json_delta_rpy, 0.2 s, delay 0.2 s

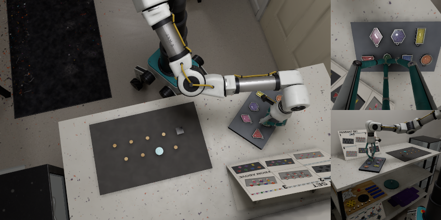R 652 -119 52, -1 0 -100, 41 91 -1, 7, tips 0 -11 199, 8 5 199, -9 5 199. Base. Camera 544 -661 1242, -21 22 -95, 74 67 -1

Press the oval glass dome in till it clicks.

{"arm": {"position": {"x": -0.4, "y": -0.5, "z": -7.3}, "grip": 0.05}}
